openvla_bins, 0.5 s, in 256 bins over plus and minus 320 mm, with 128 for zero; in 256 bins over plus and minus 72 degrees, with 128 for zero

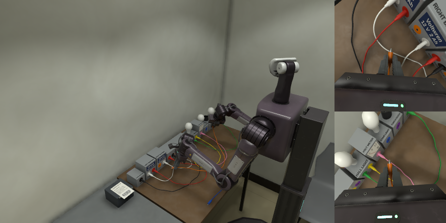R 333 102 1871, -11 50 86, 99 10 7, 10. L 50 343 1605, -33 86 39, -16 -46 87, 10. Base. Camera 1132, -1 -88 -47

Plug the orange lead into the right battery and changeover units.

87 160 99 116 86 112 0 121 126 128 128 167 149 0 128 128 128
